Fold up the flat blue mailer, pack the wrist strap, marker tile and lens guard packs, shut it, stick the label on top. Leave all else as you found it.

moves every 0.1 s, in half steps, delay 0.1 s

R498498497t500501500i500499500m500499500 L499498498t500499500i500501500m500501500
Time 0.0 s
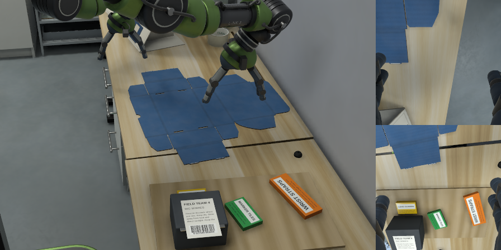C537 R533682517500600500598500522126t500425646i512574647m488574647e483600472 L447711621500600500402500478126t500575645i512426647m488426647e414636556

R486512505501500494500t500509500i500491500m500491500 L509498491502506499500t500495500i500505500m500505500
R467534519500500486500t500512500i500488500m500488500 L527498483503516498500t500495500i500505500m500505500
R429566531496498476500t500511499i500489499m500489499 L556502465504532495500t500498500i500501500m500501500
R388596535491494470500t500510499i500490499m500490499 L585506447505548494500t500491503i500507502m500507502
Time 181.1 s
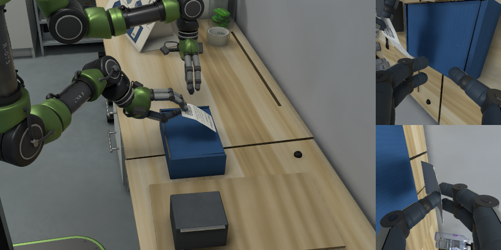C537 R498695520596524517523403504000t500496645i512508647m488508646e418653432 L506700554512570429488572569026t500522645i512479647m488479647e420649552

R498534504 L517500461500500503500
R498544501 L534500430499500506500
R498548501500500503500t500512494i500486493 L549502402499500508500
R494546499498500514500 L556506382498500511500
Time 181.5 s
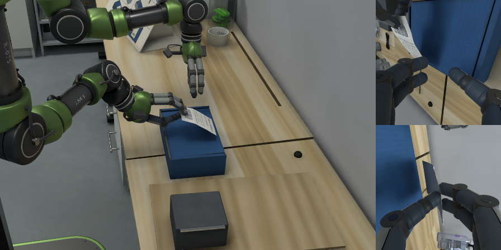C537 R498700521596524517523403504000t500496645i512508647m488508646e418653433 L509700549511570429487572568026t500522645i512479647m488479647e422649552

R490546497495500531500 L558510371498500511500
R487542495492500545500 L542524372498498511500
R485536496491500553500 L524538381497498510500
R489528498490498556500 L503546410
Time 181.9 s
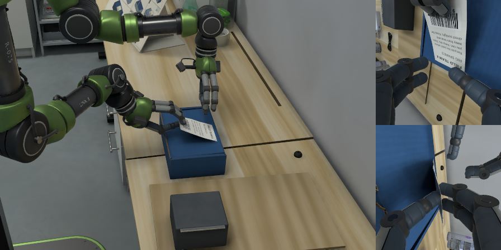C537 R497708520591538516538408507000t500496645i512508646m488508646e419653435 L517702530507570428482571568026t500522645i512479647m488479647e430646548

R490520500491498553500 L490550444
R494512502493498539500 L487546475
R496506501497500524500 L487544492500500500500
R497502500 L492538499
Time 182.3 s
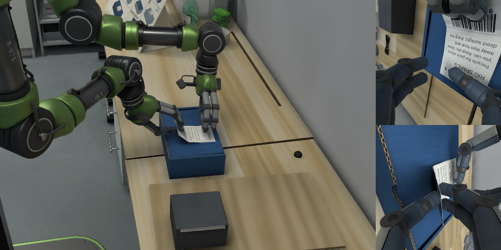C537 R496711520578560514559420511000t500496645i512508646m488508646e421653439 L517710521506569428480572567026t500522645i512479647m488479647e431646545

L494530499
L496524498t500504501
L497518495t500508503
Lt500512504
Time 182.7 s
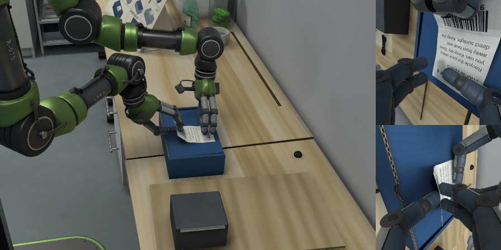C537 R495712520577563514562422511000t500496645i512508646m488508646e422653440 L516713521506569428481572567017t500513642i512479647m488479647e431646545

Lt500515505
Lt500517506
Lt500519506
Lt500521506
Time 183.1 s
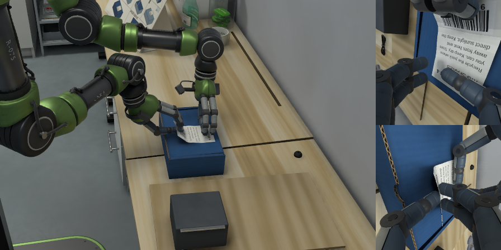C537 R495712520576563514562422511000t500496645i512508646m488508646e422653440 L516713521506569428481571567016t500512642i512479647m488479647e432646545

Lt500523506
Lt500525506
R500500497 Lt500527506
Lt500528506
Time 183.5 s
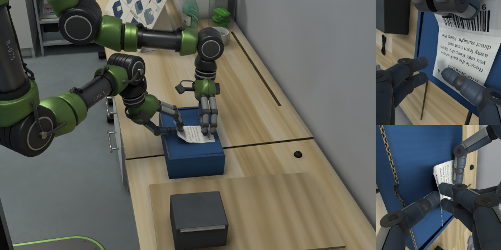C537 R495712520577563514562422511000t500496645i512508646m488508646e422653440 L516713521506569428481572567018t500514643i512479647m488479647e432645545

Lt500530506
Lt500531505
Lt500532505
Lt500533505
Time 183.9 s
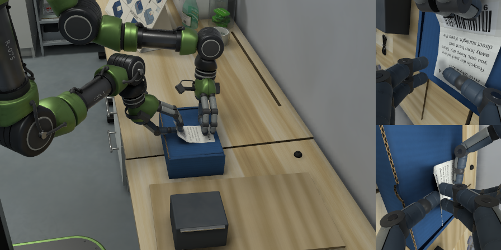C537 R495712520577563514562422511000t500496645i512508646m488508646e422653440 L516712521507569428481572567019t500515644i512479647m488479647e432645545

Lt500534504
R506498498497500510500t500506498i500492497m500492497 Lt500536504
R513496501494500529500t500501500i500499500m500499500 Lt500537504
R520494501491500546500t500499500i500501500m500501500 Lt500537504
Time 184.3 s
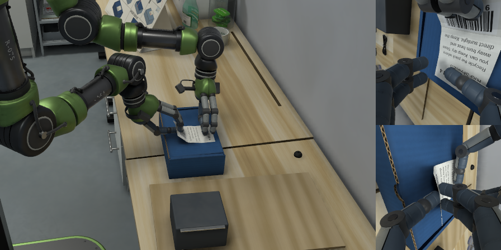C537 R495712520575564514563423511000t500495645i512508647m488508646e422653440 L516712521507569428481572567021t500517644i512479647m488479647e432645545

R521498502488500560500t500498500i500503500m500503500 Lt500538503
R520502503489500561500t500496500i500504500m500504500
R517506503490500556500t500489501i500507500m500507500
R513506501493500542500t500486502m500507500
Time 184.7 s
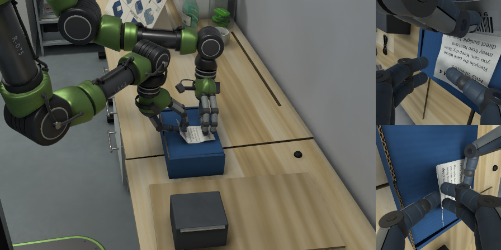C537 R497711520555583510582444515000t500495644i512512647m488512647e428652448 L517712520507569428481572567023t500518645i512479647m488479647e432645545

R507506500t500485502i500502500m500502500
R503506500498500514500t500489501
R494504499
R488500496
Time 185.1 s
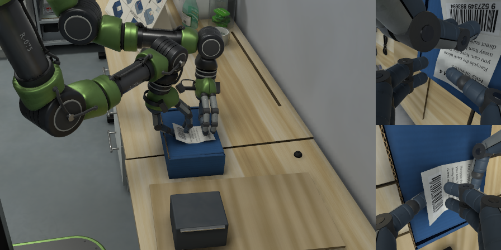C537 R498713520542590508589457516018t500480645i512515647m488515647e434650453 L517712520507569428481572567022t500518645i512479647m488479647e432645545

R480498497
R472498495t500499501
R463498492t500499501
R461496493t500498501
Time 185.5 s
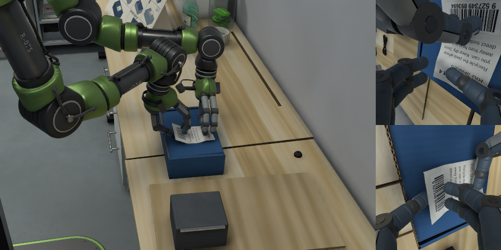C537 R496713520542590508589457516015t500483645i512515647m488515646e434650453 L517712520506569428481572567022t500518644i512479647m488479647e432646545

R464496494 Lt500537503
Rt500498500
Rt500502500
hold
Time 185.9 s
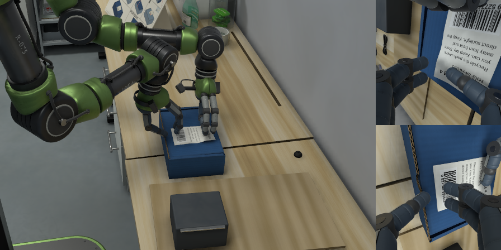C537 R491712519542591508589458516017t500481646i512515647m488515646e431651450 L517712520507569428481572567023t500519644i512479647m488479647e432645545

Rt500502500
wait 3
R504502502
hold
hold
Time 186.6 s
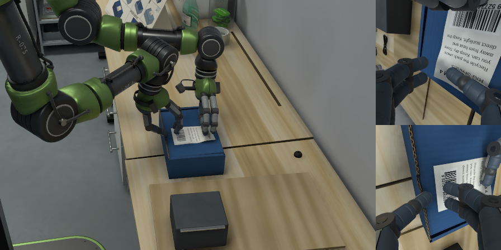C537 R491712519541591508589458516015t500483646i512515647m488515646e431651450 L517712520507569428481572567023t500519644i512479647m488479647e432645545

hold
hold
R493482500505500465500t500493500i500507500m500507500 L492500499513512498500
R484460492509500437500t500488500i500513500m500513500 L490480497528524495500
R481444455511500436500 L490480500547542487500
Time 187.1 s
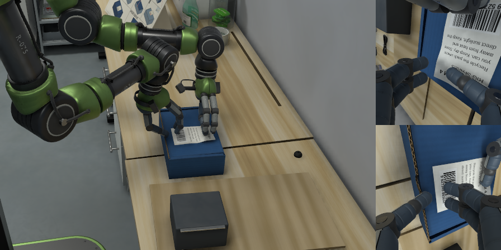C537 R492712519544590508588456516017t500482646i512516647m488516647e430651450 L517712520506570429482571568023t500519645i512479647m488479647e432646545

R485436413 L489490505562556481500
R490438378505500479500 L489504508572566477500t500524501
R495442361 L491514511576572476500t500517500
R498446355 L492518513578574475500t500512500
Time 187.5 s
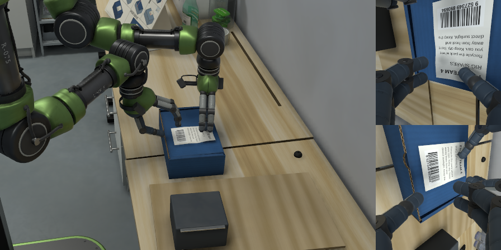C537 R490703510566574512573433513039t500472646i512528647m488528647e418653434 L515709521498586450507550586041t500537648i512479647m488479647e430646540

R497448357 L492520513573572475500t500506500
R496454376 L492526510555554481500t500501501
R494462401 L493530507t500495500
R495476437 L495524503t500492500
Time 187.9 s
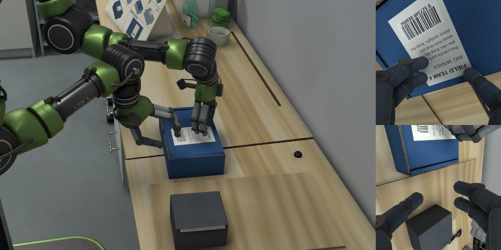C537 R490695488567574513572432513040t500471646i512528647m488528647e406651422 L515712523498599487543513589046t500542648i512479647m488479647e425648536

L497520502505506497500t500490499
L494518499508502487500t500488499
L493518497512502479500t500486499
L494516495519500492500t500485499
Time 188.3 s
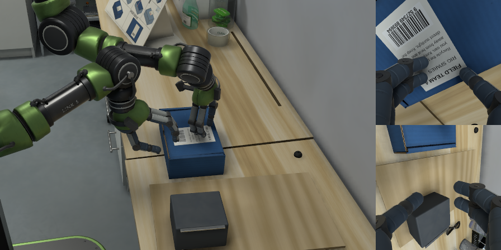C537 R489692480567573512572432513040t500471646i512528647m488528647e401650419 L515713524502600495549503587040t500536647i512479647m488479647e423648535

L495512493522500514500t500486498
R497498500 L499510496518498522500t500492498i500501500m500501500
L499506498511498519500t500493497i500503499m500504499
R500500500 L498494501t500501500i500497501m500498501
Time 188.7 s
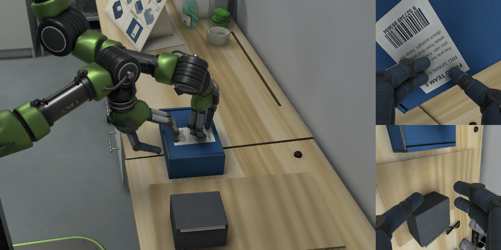C537 R489692480567573512572432513040t500471646i512528647m488528647e401650419 L515714523502600506549494587023t500521645i512481646m488481645e424648533

L492484503m500497502
L462484498i500497501m500496502
L430490491
L429508489m500499500
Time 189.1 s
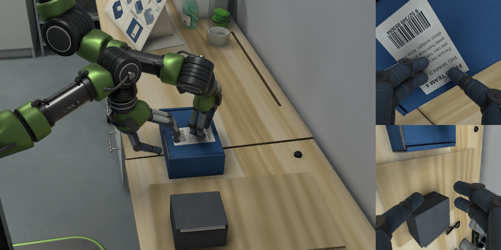C537 R490693480567573512572432513040t500471646i512528647m488528647e401650419 L514713523498600508549494587025t500521645i512479647m488479647e425647532

L451520493m500501500
L479520498
L493514500499500498500
L495512503491502484500
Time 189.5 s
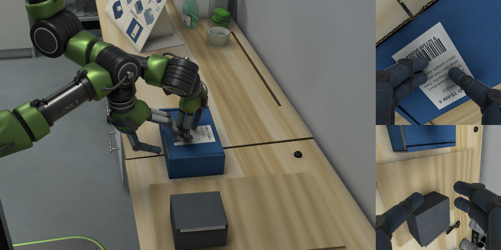C537 R489692480567573512572432513040t500471646i512528647m488528647e401650419 L505714521498600508549494587025t500522645i512479647m488479646e418650534

L495510506483502473500m500499501
L496510508477502485500
L500508507476500507500m500498501
L502508506483500517500m500498501
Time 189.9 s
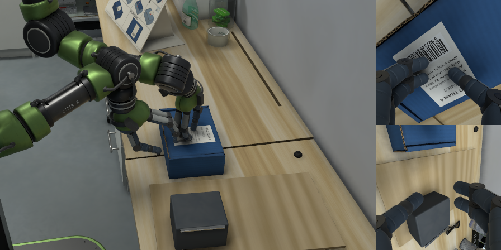C537 R489692480567573512572432513040t500471646i512528647m488528647e401650419 L505714521507600501549496587025t500522645i512479646m488480646e412651537

L501506504m500499501
L498496501t500502501m500501500
L492484499m500501500
L464484494t500503502
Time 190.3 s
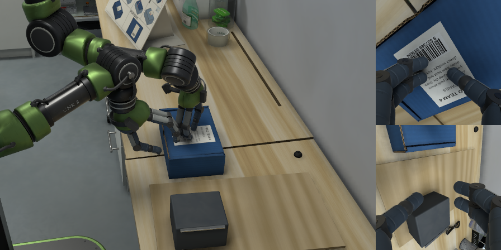C537 R489693480567573512572432513040t500471646i512528647m488528647e401650419 L505714522500600494549505587025t500520645i512479647m488478647e414651537

L437490491t500502501
L437508491t500501500
L457522494t500499500
L479522498
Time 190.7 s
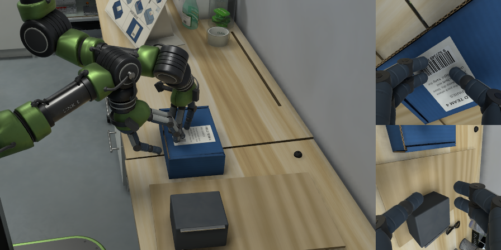C537 R489692480567573512572432513040t500471646i512528647m488528647e401650419 L499713521500600493549506587027t500523646i512479647m488479647e409652538

L494514499503500500500t500499500
L495512496515500504500
L495512493529500506500
L495510493528500505500
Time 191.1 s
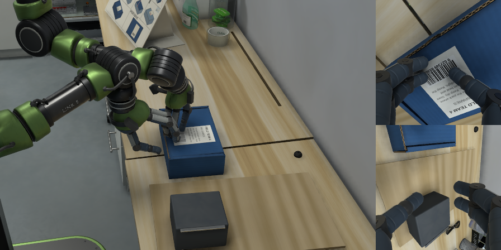C537 R489692480567573512572432513040t500471646i512528647m488528647e401650419 L497714521500600496549504587026t500522645i512479647m488479647e408652538

hold
hold
Lm500498501
Lm500497502
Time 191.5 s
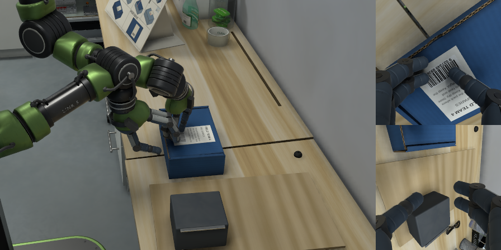C537 R489692480567573512572432513040t500471646i512528647m488528647e401650419 L497715520499600507549495587025t500522646i512479647m488481645e410652536

hold
Lm500496502
hold
hold
R498498501 Lm500495503
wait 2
L496490505m500494503
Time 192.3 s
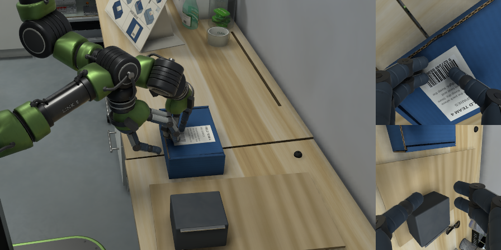C537 R489692480567573512572432513040t500471646i512528647m488528647e401650419 L497714520499600507549495587025t500522646i512479647m488481646e410651536

L495470511
L490442531
L484418558501500502500m500499500
L471416591m500503499
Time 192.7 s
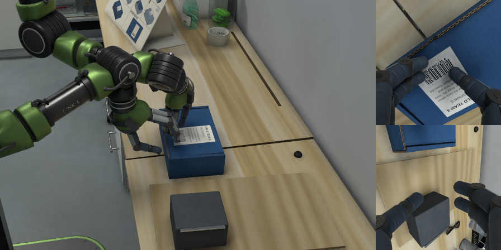C537 R489692480567573512572432513040t500471646i512528647m488528647e401650419 L496710522498600507549494587028t500522646i512479647m488475648e410652537

L460428616
L451442632m500503499
L447452637
R497500500 L446458638m500501499
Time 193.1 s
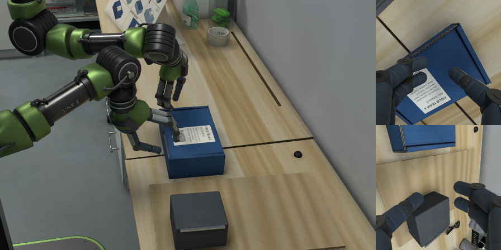C537 R489692480567573512572432513040t500471646i512528647m488528647e401650419 L491699539498600507549495587026t500522646i512479647m488478647e402653541

L446460636
L452466619
L460472596
L474482560
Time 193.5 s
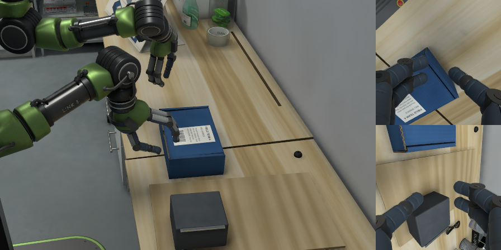C537 R489692480567573512572432513040t500471646i512528647m488528647e401650419 L483693559497600507549495587026t500522646i512479647m488479646e392653543

L486490532
hold
hold
hold
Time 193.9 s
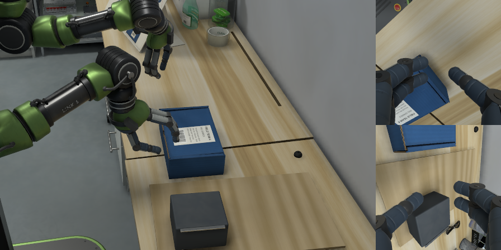C537 R489692480567573512572432513040t500471646i512528647m488528647e401650419 L481692565498600508549495587026t500522646i512479647m488479646e389653543

hold
hold
hold
hold
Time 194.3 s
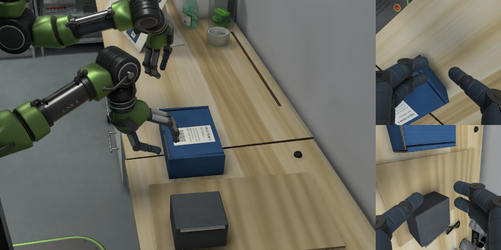C537 R489692480567573512572432513040t500471646i512528647m488528647e401650419 L481692565497600508549494587026t500522646i512479647m488479646e389653543

hold
hold
hold
hold
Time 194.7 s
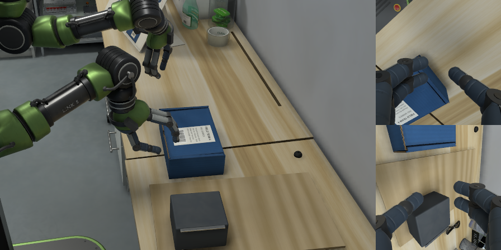C537 R489692480567573512572432513040t500471646i512528647m488528647e401650419 L481692565497600508549494587026t500522646i512479647m488479646e389653543

done
